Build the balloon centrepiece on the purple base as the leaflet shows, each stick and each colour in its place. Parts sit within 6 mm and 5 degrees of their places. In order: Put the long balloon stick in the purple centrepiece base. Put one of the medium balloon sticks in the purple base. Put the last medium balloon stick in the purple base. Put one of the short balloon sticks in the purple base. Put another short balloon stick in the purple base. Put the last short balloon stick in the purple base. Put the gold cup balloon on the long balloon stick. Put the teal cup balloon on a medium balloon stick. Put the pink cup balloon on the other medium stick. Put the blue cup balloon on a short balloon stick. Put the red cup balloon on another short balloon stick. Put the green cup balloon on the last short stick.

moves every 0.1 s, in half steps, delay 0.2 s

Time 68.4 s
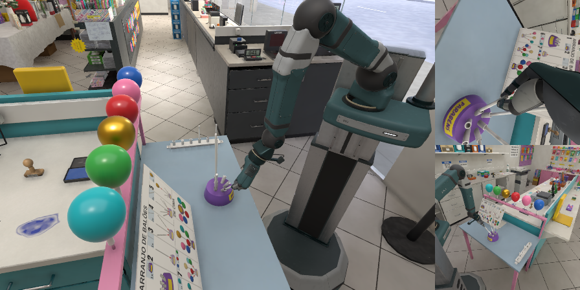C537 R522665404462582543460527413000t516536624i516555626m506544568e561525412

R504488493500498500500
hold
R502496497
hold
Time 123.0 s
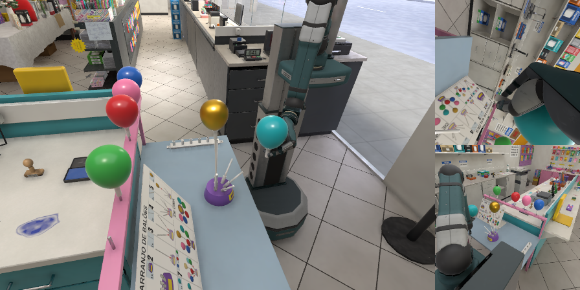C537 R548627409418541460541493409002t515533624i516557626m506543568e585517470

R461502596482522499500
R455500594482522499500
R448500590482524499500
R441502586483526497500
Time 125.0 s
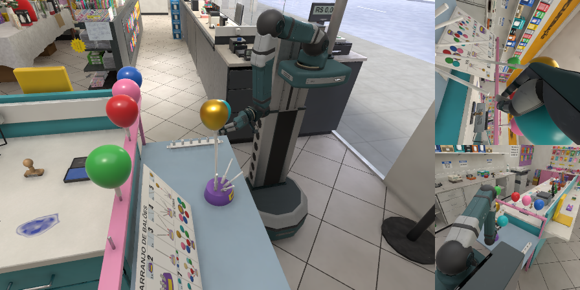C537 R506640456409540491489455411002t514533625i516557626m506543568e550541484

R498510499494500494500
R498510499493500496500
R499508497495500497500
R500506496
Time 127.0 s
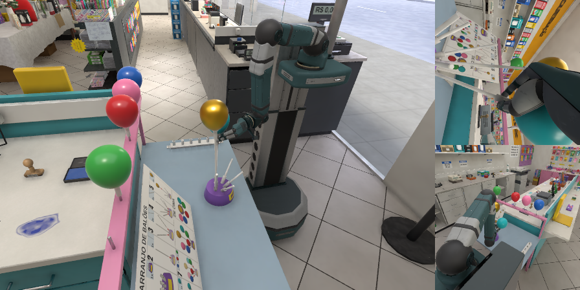C537 R506648452411543488488451413002t515533624i516557626m506543568e549548481

Rt501504499i501496499
Rt500502500i500499500
Rt500499500i500501500
Rt500497500i499503500
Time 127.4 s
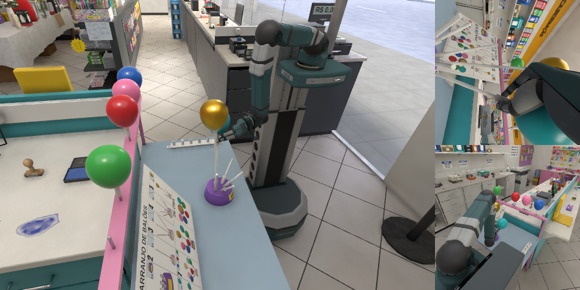C537 R506649452411543488488451413002t515533624i516557626m506543568e549548481

Rt500495500i499505500
Rt500491500i499512499m500500502
Rt500495500i499509499
Rt500499500i500505499m500501503
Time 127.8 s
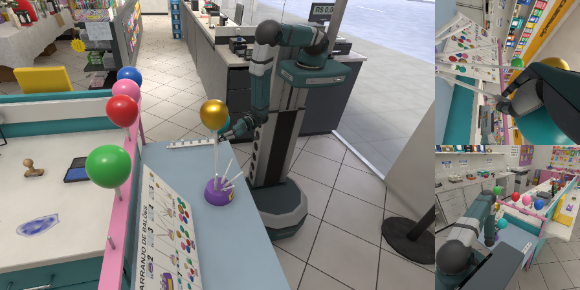C537 R506649452411543488488451413008t515529625i515560626m506543568e549548481

Rm500500502
Rm500500502
Rm500500502
Rm500500502
Rm500500502
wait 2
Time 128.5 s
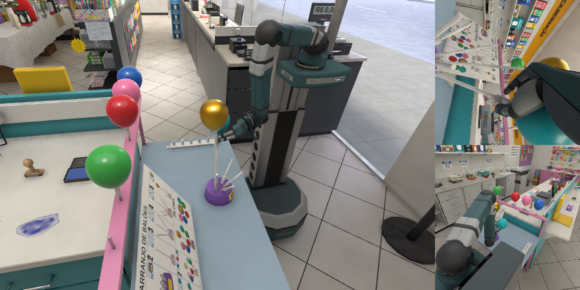C537 R506649452411543488488451413014t515527625i515567625m506543573e549548481

R520500498500496500500t500499500i500501500
R541500494502494501500
R554492493502492501500
R557480490502490501500
R563456489506488501500
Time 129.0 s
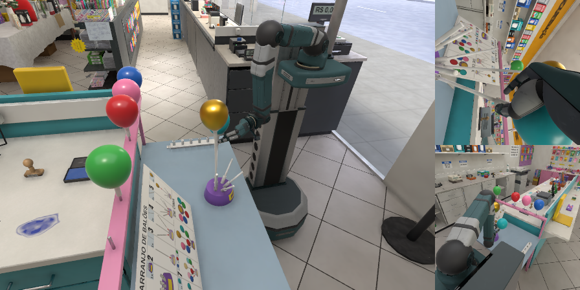C537 R510649452411543486491452413015t515526625i515568625m506543574e550548480

R563434489511486502500
R552418492513488501500
R534410497515492502500
R510406506517496503500
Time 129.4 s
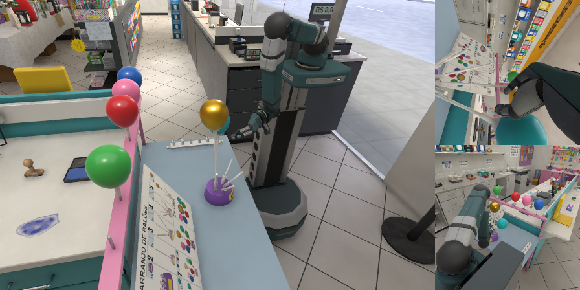C537 R524640449412543480499456410015t515526625i515568625m506543574e557539476

R490410513519500504500
R467416520519506504500
R447424529519510504500
R430436535517514503500
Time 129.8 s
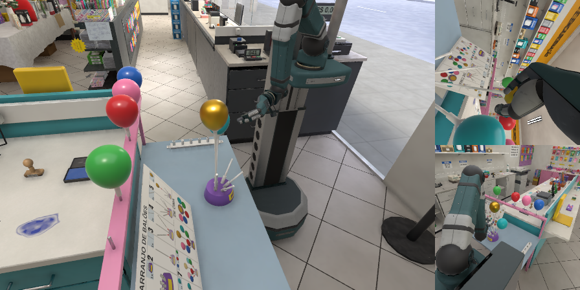C537 R526617451411544484502470405015t515526625i515568625m506543574e570509489

R417448536517516503500
R409462534517514503500
R405472529517514503500
R398480522515512502500
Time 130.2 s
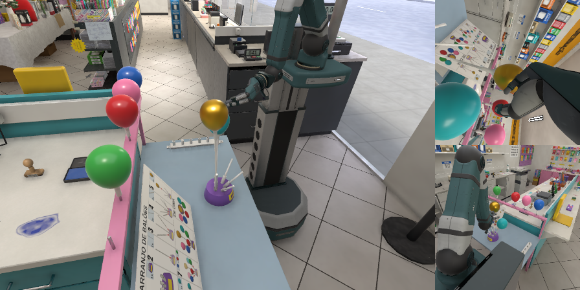C537 R513605457410543497495481402015t515526625i515568625m506543574e574499500

R395488516513512501500
R394494508513510501500
R396500502513506501500
R395506495512506503500
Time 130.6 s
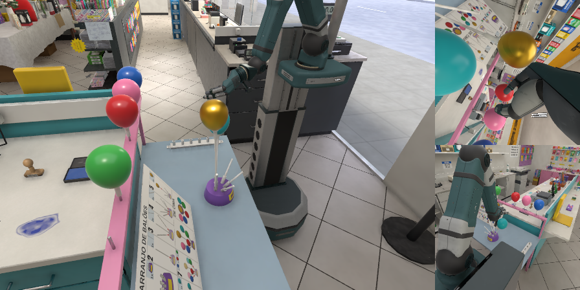C537 R491601463409541510486492401015t515526625i515568625m506543574e572498506

R396512491511504502500
R397516484510502503500
R399522481509502505500
R404532477506502506500
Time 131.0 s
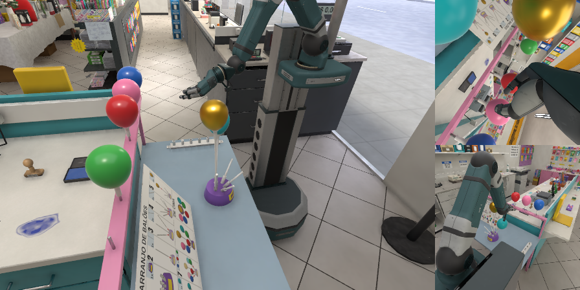C537 R465602462409538519481502402015t515526625i515568625m506543574e560507505

R408540475502500508500
R414550469498500511500
R419556467497500512500
R432552473495500511500
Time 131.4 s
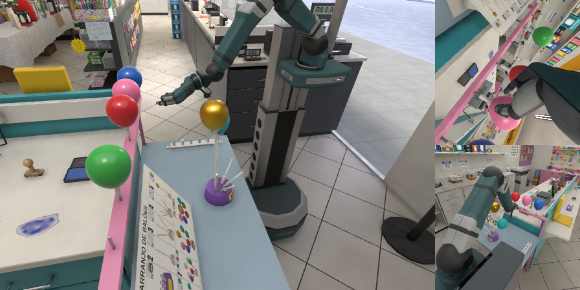C537 R446607459408533521480505402015t515526625i515568625m506543574e551518502

R444542480495502509500
R454526491496502507500
R463514499498502503500
R479506499
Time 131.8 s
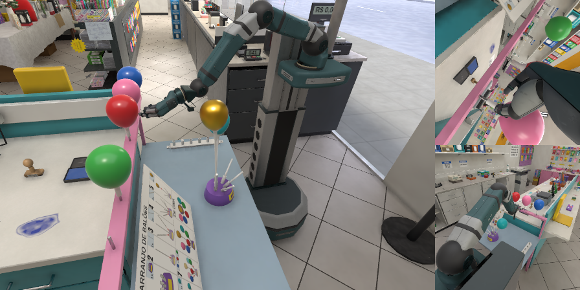C537 R429618454406527522478501402015t515526625i515568625m506543574e541540499

hold
hold
hold
hold
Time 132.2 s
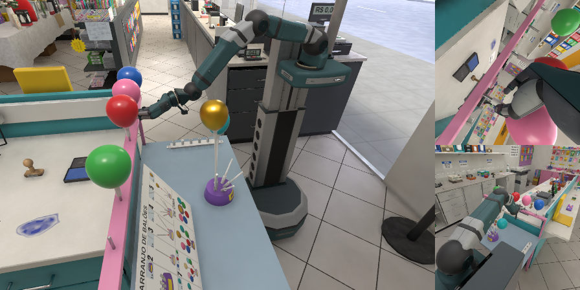C537 R425619454406526522477501403015t515526625i515568625m506543574e540543499

hold
hold
R501500498
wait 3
R486500503500502500500t500501500i500499500
R474502508
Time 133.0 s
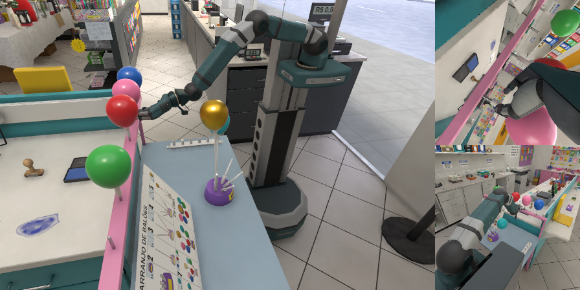C537 R425619454406526522477500403015t515526625i515568625m506543574e540543499

R470502510500504500500
R476502509
R488500504
hold
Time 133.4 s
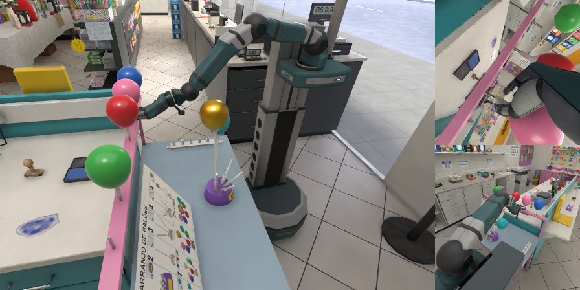C537 R420619456406526524475500403014t515526625i515568625m506543574e538548500

hold
R500500500t500506500i500495500
hold
Ri500495500
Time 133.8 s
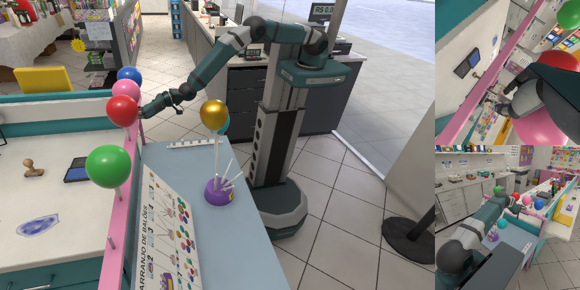C537 R419619456406526524475500403014t515527625i515568625m506543574e538548500

Rt500505500i500495500
Rt500505500i500495500
Rt500505500i500495500
Rt500501500i501494500
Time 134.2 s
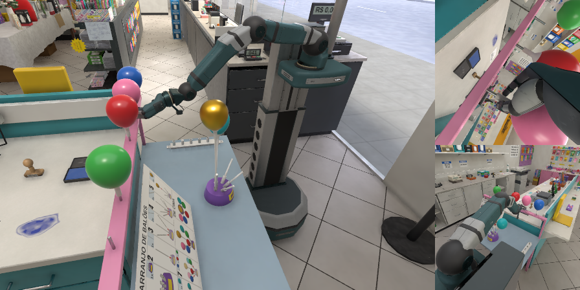C537 R419619456406526524475500403003t515534625i516561626m506543574e538548500

Rt500504499i500496499
Rt501505498i501496498m500500497
Rt501509498i501494498
Rm500500497
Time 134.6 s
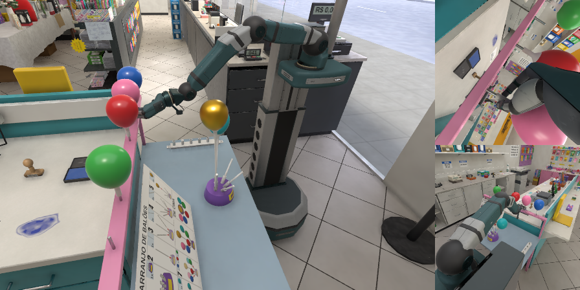C537 R419619456406526524475500403002t515535625i516559626m506543573e538548500

Rt500507499m500500497
hold
R500496500
R500480500
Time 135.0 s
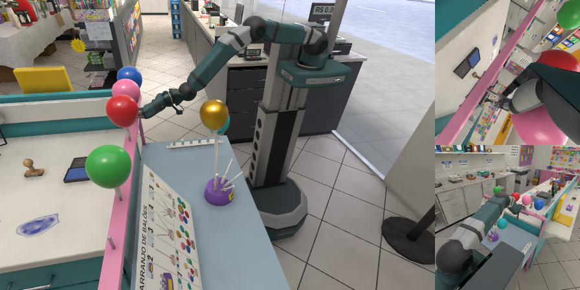C537 R419619456406526524475500403001t515535625i516559626m506544570e538548500

R502460501
R510450503
R522448506501500498500
R543446503503498495500
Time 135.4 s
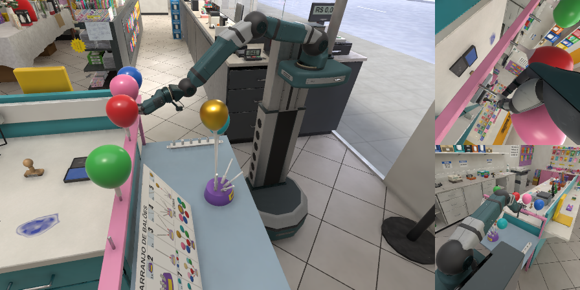C537 R420612456406526524475500403001t515535625i516559626m506544569e540542500

R564442494504496493500
R579444478505492491500
R582450461507490488500
R579456447507488488500
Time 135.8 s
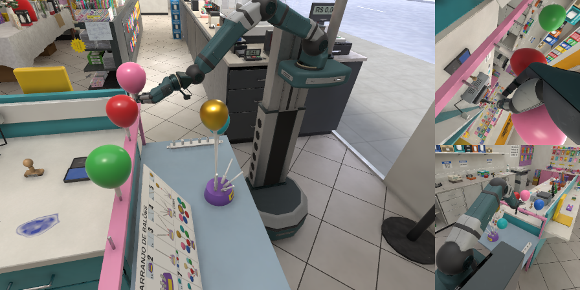C537 R430602455407528522478503403001t515535625i516559626m506544569e545529501

R577462439507486488500
R574466432508486486500
R572470427508484486500
R573474422509484489500
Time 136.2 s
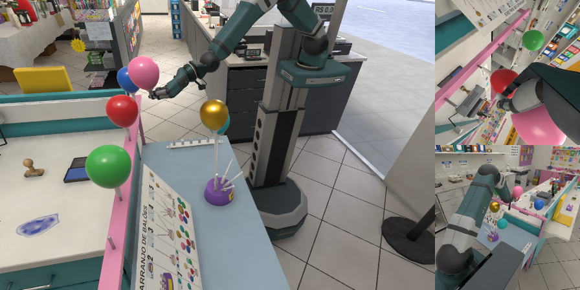C537 R447593443408535515488510401001t515535625i516559626m506544569e556514499

R571478421509482489500
R571480421509482489500
R571486421510482492500
R574492421510482492500
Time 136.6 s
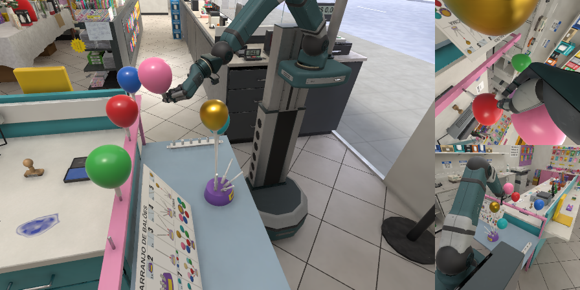C537 R463588426410542506502517402001t515535625i516559626m506544569e565508496

R576500420510482492500
R578510426509482494500t502507498m500500499
R579520431509480496500
R581536437510480499500
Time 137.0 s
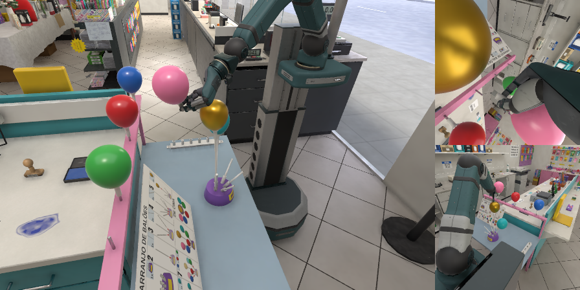C537 R479587409412547497516524404001t515535625i516559626m506544569e571506491

R578550444509480501500
R572564455507482504500
R566576465506482506500
R555590475505484508500
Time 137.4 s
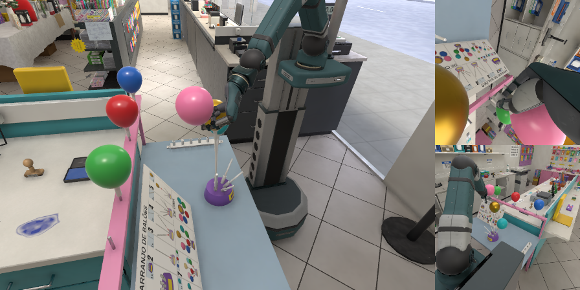C537 R495596396413548487530531410001t516536625i516559626m506544568e575508485

R544596482504486509500
R529604492504488509500
R513606501504492509500
R500602512503496507500
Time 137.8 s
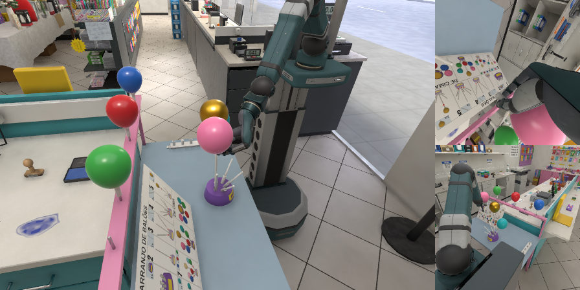C537 R506615391412543479538536415001t516536625i516559626m506544568e575515477

R492592521501498505500
R494568522501500503500
R498546520
R500522512500502500500
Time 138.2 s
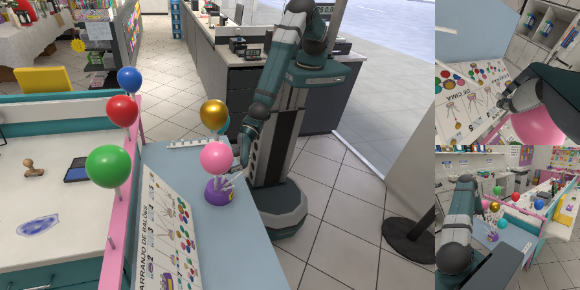C537 R505638395411539478538540417001t516536625i516559626m506544568e570530470

R500506504500500500500
hold
hold
hold
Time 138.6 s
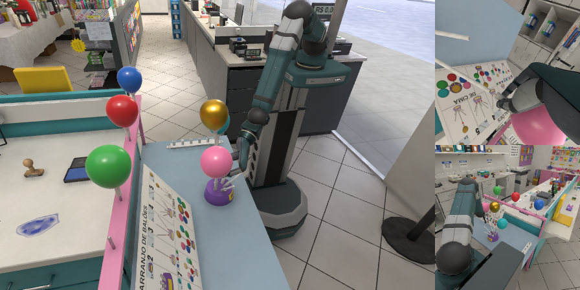C537 R505641396411539478538540417001t516536625i516559626m506544568e569532470

hold
hold
R502498501
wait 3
R499502502499500502500t500506498
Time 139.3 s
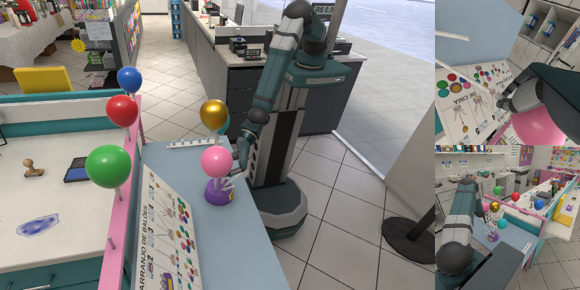C537 R505641396411539478538540417001t516536625i516559626m506544568e569532470

R501506505501498503500
R502508508500498504500
R502508508500498504500
R501508505
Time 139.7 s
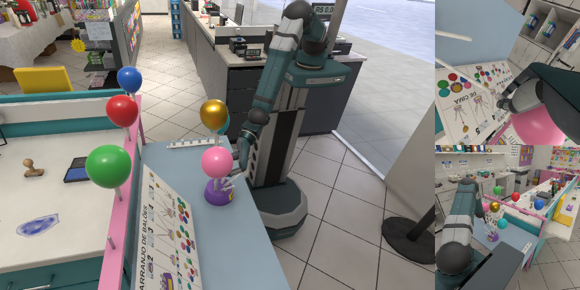C537 R505641397410538478538541417001t515535625i516559626m506544568e569532470

R501508503
R501508503
R500506504
R500506504
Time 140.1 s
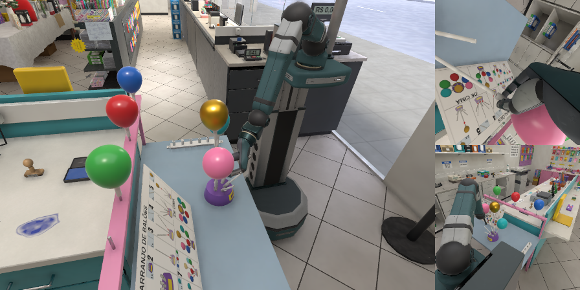C537 R506643398410537477538541417001t515535625i516559626m506544568e568533469

R501506503500500500500
R499504502
hold
hold
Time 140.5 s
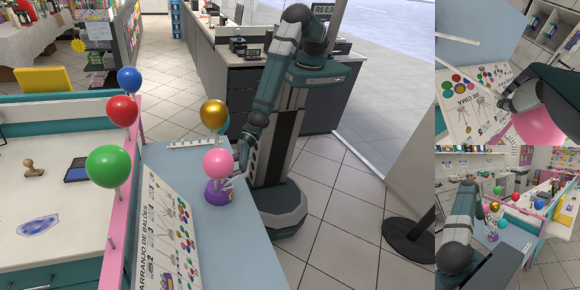C537 R505644399410536477537541417001t515535625i516559626m506544568e568534469

hold
R501504503
R500508504
R501512505
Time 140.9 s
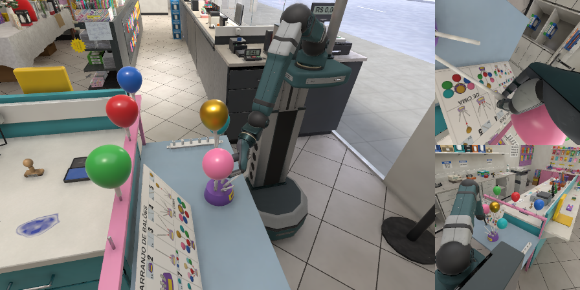C537 R505645399410536477537541417001t515535625i516559626m506544568e568534469

R501512505500500500500
R500510504
R500508504
R500506504
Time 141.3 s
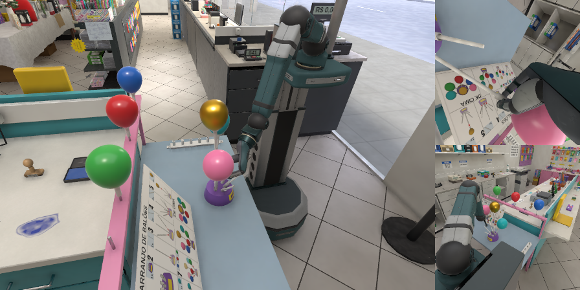C537 R505647400410536478537542417001t515535625i516559626m506544568e567536469

R500506504
hold
Rt500505499i500495499
Rt500502500i500498500
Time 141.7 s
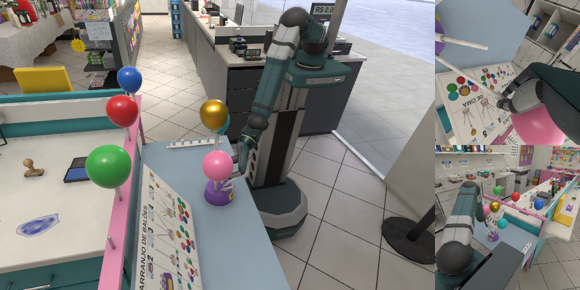C537 R505648401409536478537542417001t515535625i516559626m506544568e567537469

Rt500499500i500501500
Rt500497500i500503500
Rt501495499i500505499
Rt500490499i499509499m500500502
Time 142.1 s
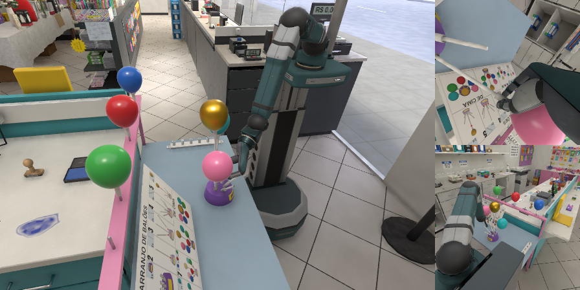C537 R505648401409536478537542417003t515534625i516561626m506544568e567537469

Rt500493499i499506499m500499503
Rt500496500i500503500m500499504
hold
Ri500499500m500500502
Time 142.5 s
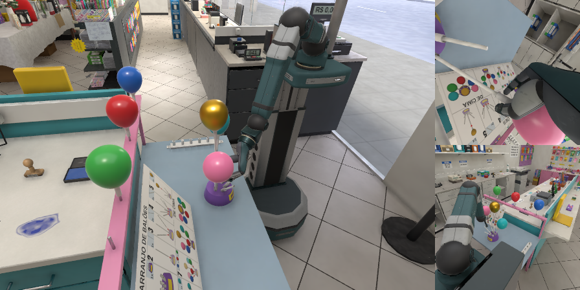C537 R505648401409536478537542417014t515526624i515568626m507543572e567537469

Rm500501502
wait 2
R519498507t500499500i500501500
R540492515500496500500
R552480518500494500500
R557466518501494498500
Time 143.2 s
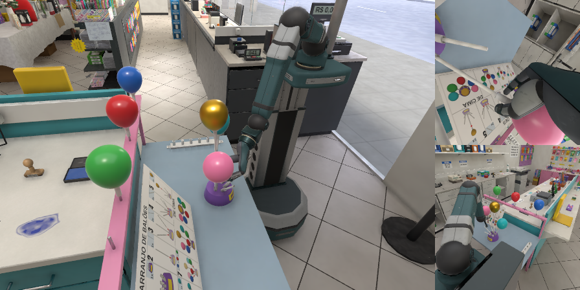C537 R507648401410537478537542417014t515526625i515567625m507543574e567536469

R557444514500494496500
R552422506501494494500
R537408497501496494500
R518402490501500494500
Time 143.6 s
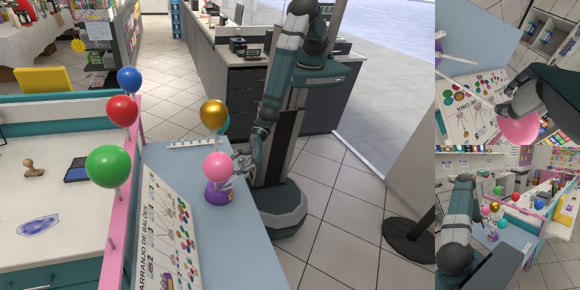C537 R519641404411538474541541419016t515525625i515568625m507544574e573525470

R493398481502504492500
R474398477502506492500
R458400477500508493500
R444408480500512493500
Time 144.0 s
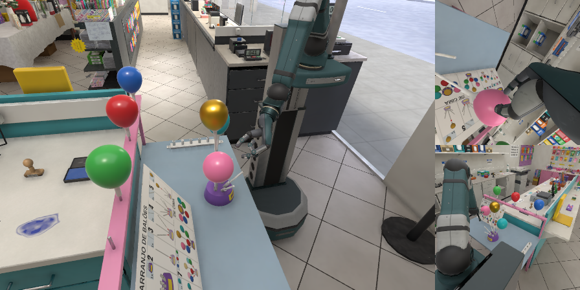C537 R524620402413542474544540420016t515525625i515568626m507544574e581509479

R432414489498514492500
R425424501497516493500
R415436516495520492500
R411448530494522494500
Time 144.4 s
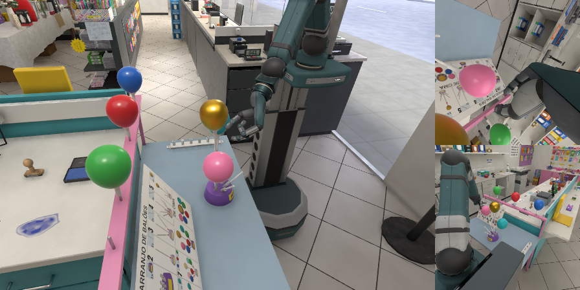C537 R513600399414547481539537416016t515525625i515568626m507544574e582503486

R410462544493522496500
R410474553490524497500
R412488561490524497500
R415498568491524499500
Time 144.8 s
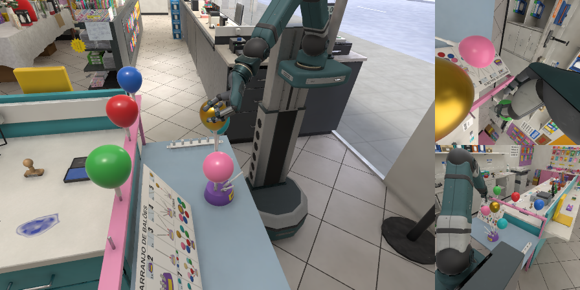C537 R494588405414551492527532409016t515525625i515568626m507544574e578502491

R418510574490522501500
R423518577490522501500
R427524578489522503500
R429530579491520504500
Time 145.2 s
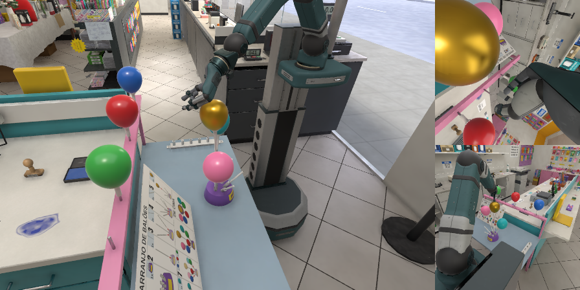C537 R474588422415552505509524403016t515525625i515568626m507544574e570504496

R432534581492520505500
R436538583491520506500
R439540582491518506500
R440542580491518506500
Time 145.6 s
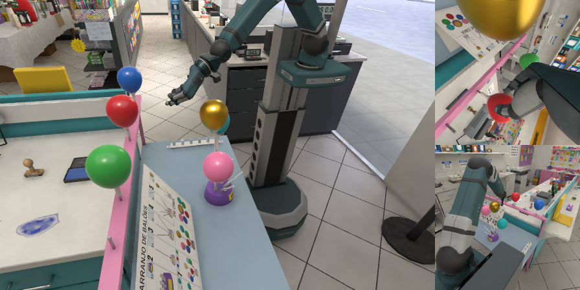C537 R459595439415551515493517402016t515525625i515568626m507544574e562509499

R440544580491518506500
R439544582493518508500
R440544580493516508500
R441544579493516508500
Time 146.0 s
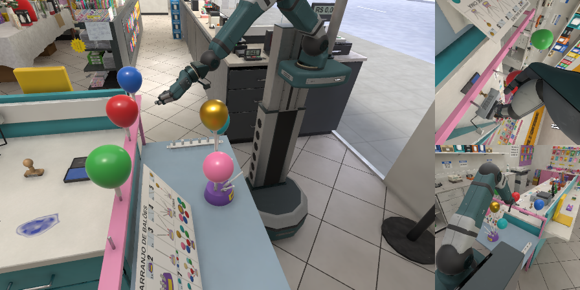C537 R447603455415548522481511402016t515525625i515568626m507544574e555514502

R438542579493516508500
R435540577495516509500
R433536572495514509500
R434530563496512507500
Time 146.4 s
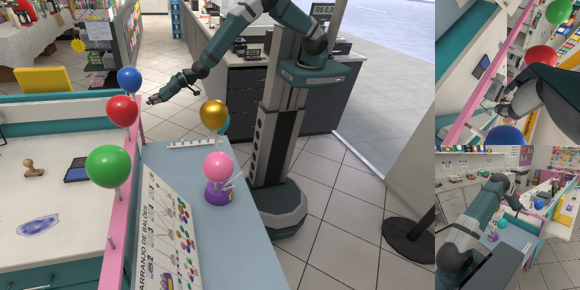C537 R434613472416545531468504405016t515525625i515568626m507544574e545524507

R443516547498510503500
R459506529499506502500
R481500512
R493498503
